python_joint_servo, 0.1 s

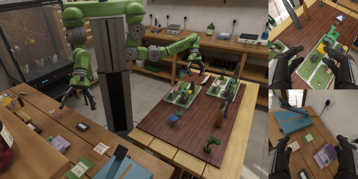R joints -11 -10 58 93 123 122 -149, 587 -163 300, 69 -13 -71, 20 -91 36, 126, tips 18 -74 147, 18 74 147, -18 74 147, -18 -74 147. L joints 89 -19 88 42 95 -143 64, 231 593 199, 58 -7 -81, -13 -99 -1, 55, tips 18 36 146, 18 -35 147, -18 -35 147, -18 35 146. Torso joints 786. Base. Camera 1240 48 793, -83 8 -55, 13 99 -5
right.servo_j([-0.197, -0.172, 1.017, 1.625, 2.139, 2.131, -2.600])
right.gripper.move(0.126)
right.move_thumb(0.018, -0.074, 0.147)
right.move_index(0.018, 0.074, 0.147)
right.move_middle(-0.018, 0.074, 0.147)
right.move_ring(-0.018, -0.074, 0.147)
left.servo_j([1.557, -0.333, 1.536, 0.741, 1.653, -2.501, 1.118])
left.gripper.move(0.055)
left.move_thumb(0.018, 0.036, 0.146)
left.move_index(0.018, -0.035, 0.147)
left.move_middle(-0.018, -0.035, 0.147)
left.move_ring(-0.018, 0.035, 0.146)
torso.move(0.786)
base.move(0.000, 0.000, 0.000)

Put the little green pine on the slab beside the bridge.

right.servo_j([-0.198, -0.179, 1.039, 1.610, 2.140, 2.129, -2.599])
left.servo_j([1.436, -0.360, 1.504, 0.853, 1.536, -2.340, 1.216])
left.gripper.move(0.058)
left.move_thumb(0.018, 0.037, 0.146)
left.move_index(0.018, -0.037, 0.146)
left.move_middle(-0.018, -0.037, 0.146)
left.move_ring(-0.018, 0.037, 0.146)
torso.move(0.784)
